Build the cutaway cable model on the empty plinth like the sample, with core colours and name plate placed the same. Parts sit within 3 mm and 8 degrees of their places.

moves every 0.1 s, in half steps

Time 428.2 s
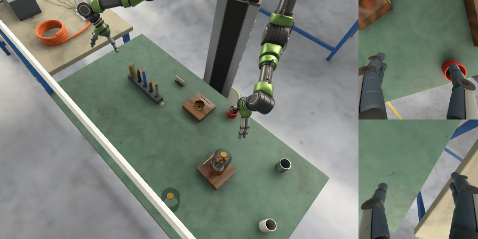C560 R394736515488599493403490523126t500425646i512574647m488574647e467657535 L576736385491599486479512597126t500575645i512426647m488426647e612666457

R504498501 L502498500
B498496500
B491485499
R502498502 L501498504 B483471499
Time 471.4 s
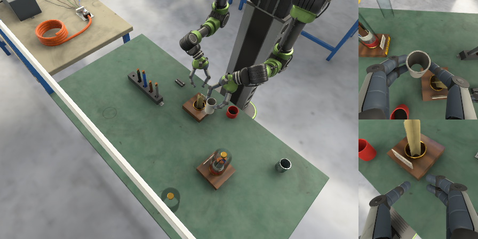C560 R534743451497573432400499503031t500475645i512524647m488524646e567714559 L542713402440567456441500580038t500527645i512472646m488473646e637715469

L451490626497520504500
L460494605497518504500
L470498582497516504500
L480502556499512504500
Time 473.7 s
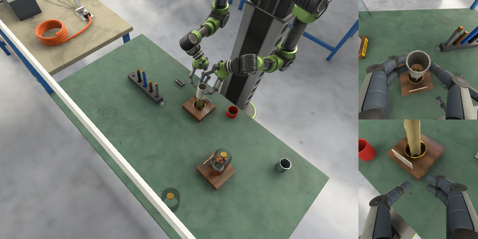C560 R534743451497573432400499503031t500475645i512524647m488524646e567714559 L535714422433565463452500588038t500527645i512472646m488473646e644714472

L502518502
L502514502
hold
L502504502
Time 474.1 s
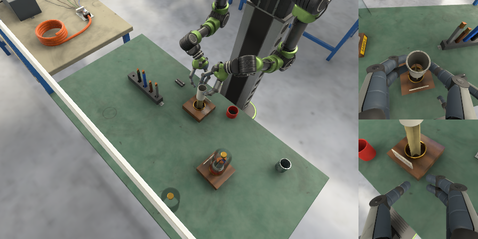C560 R534743451497573432400499503031t500475645i512524647m488524646e567714559 L535717422435566463452501588038t500527645i512472646m488473646e644714472

hold
hold
hold
L502518502
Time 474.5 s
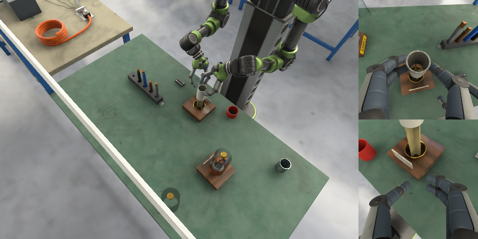C560 R534743451497573432400499503031t500475645i512524647m488524646e567714559 L535717422435566464452500588038t500527645i512472646m488473646e644714473

L502538502
L502560500
L502572500
L502580500
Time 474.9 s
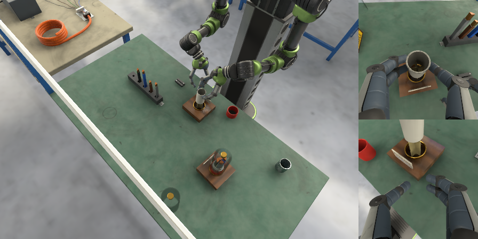C560 R534743451497573432400499503031t500475645i512524647m488524646e567714559 L535726422435566464452500588038t500527645i512472646m488473646e647714474

L502580500
L502570502
L502554502
L502534502
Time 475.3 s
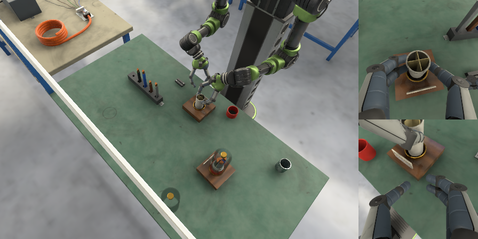C560 R534743451497573432400499503031t500475645i512524647m488524646e567714559 L535737422435566464452500588038t500527645i512472646m488473646e649713476

hold
hold
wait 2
L502500500t500485496i500515496m500513496
Lt500495499i500505499m500505499
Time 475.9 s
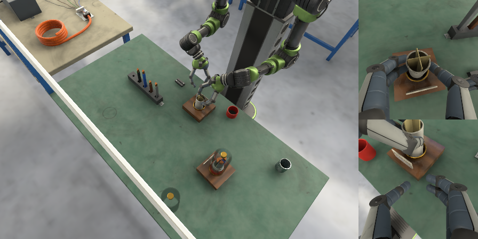C560 R534743451497573432400499503031t500475645i512524647m488524646e567714559 L535738422435566464452500588038t500527645i512472646m488473646e650713476

Lt500501500i500499500m500499500
Lt500502500i500498500m500498500
L502498502t500503500i500497500m500497500
Lt500503500i500496500m500496500
Lt500507500i500493500m500493500
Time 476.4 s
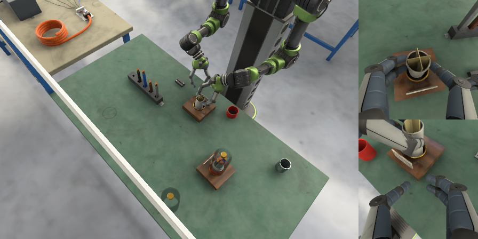C560 R534743451497573432400499503031t500475645i512524647m488524646e567714559 L535738422435566464452500588046t500532645i512468647m488469646e650713476

Li500495500
hold
hold
L504496503
L511482506t500501501
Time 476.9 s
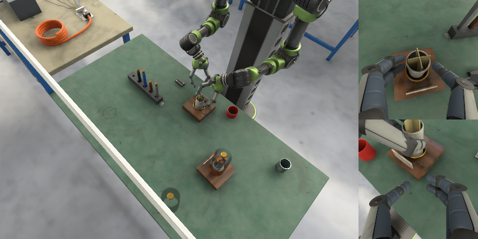C560 R534743451497573432400499503031t500475645i512524647m488524646e567714559 L535738422435566464452500588056t500537645i512464646m488464646e650713476

L523464511t500504501i500496500m500496500
L534446519500498498500t500507500i500493500m500493500
L546436519502494498500t500506500
L565436498505484495500
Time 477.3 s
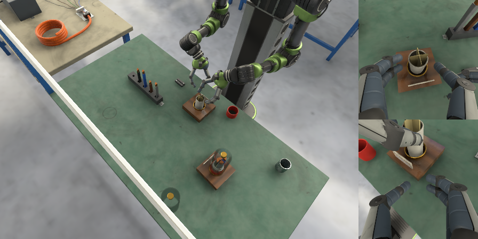C560 R534743450497573432400499503031t500475645i512524647m488524646e567714559 L539732424435567463451500587067t500542645i512459647m488459647e652712478

L581444470507474491500
L594458437510466487500
L601474416511462483500
L604486400509460483500
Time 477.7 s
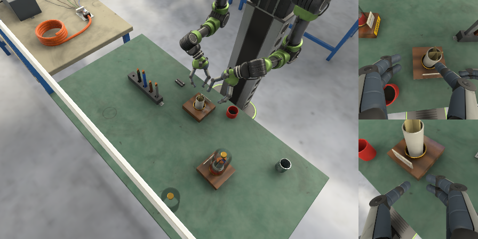C560 R534743451497573432400499503031t500475645i512524647m488524646e567714559 L550725419443571458440500580069t500544646i512457646m488458646e653711484

L603496394507458483500
L603502390504456484500
L603506390502456486500
L603508390500456488500
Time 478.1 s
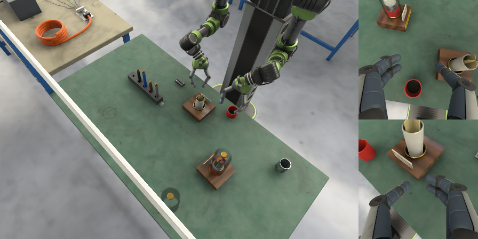C560 R534743451497573432400499503031t500475645i512524647m488524646e567714559 L569724400462577450423503563070t500544646i512457646m488457646e646712485

L603510390495456491500
L605512390493456493500
L607514393491456495500
L607514393488456498500
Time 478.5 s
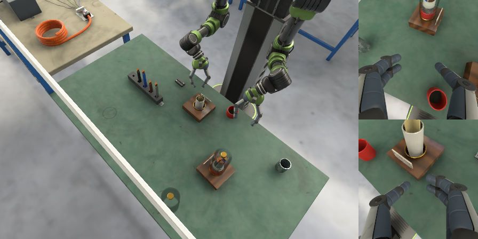C560 R534743451497573432400499503031t500475645i512524647m488524646e567714559 L585726383477577441410507544070t500544646i512457646m488457646e640713484

L609518393488458500500
L609518395486458502500
L611520395485460504500
L610522397485460506500
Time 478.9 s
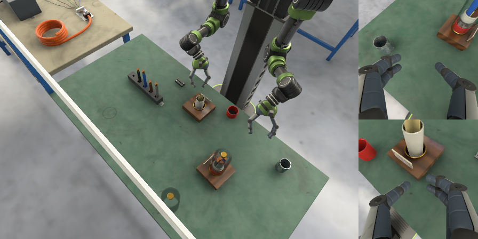C560 R534743451497573432400499503031t500475645i512524647m488524646e567714559 L600728368489574434404508525070t500544646i512457646m488457646e636714480

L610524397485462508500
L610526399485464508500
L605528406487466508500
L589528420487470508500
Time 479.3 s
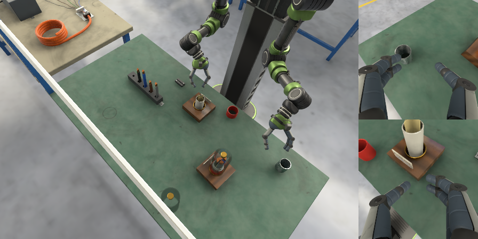C560 R534743450497573432400499503031t500475645i512524647m488524646e567714559 L619733350501568427400505503070t500544646i512457646m488457646e633715474

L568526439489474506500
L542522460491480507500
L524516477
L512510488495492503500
